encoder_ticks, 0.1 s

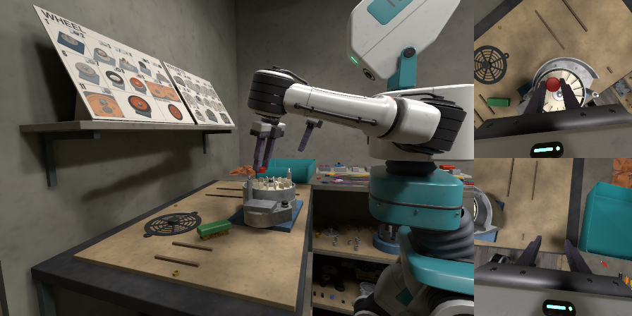R joints 115 76 -86 122 -84 93 -141, 428 -320 1064, 38 5 -93, 14 -99 0, 60. L joints 106 27 -87 101 -88 88 -124, 485 57 1025, 27 -9 -96, -33 -94 0, 36. Torso joints 328. Base. Camera 154 806 1153, 50 -86 -11, -87 -50 -3
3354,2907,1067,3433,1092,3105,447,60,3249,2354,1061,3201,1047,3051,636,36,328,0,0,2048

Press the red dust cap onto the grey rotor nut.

3354,2907,1067,3433,1091,3105,448,60,3252,2376,1077,3279,1065,3057,642,27,328,0,0,2048
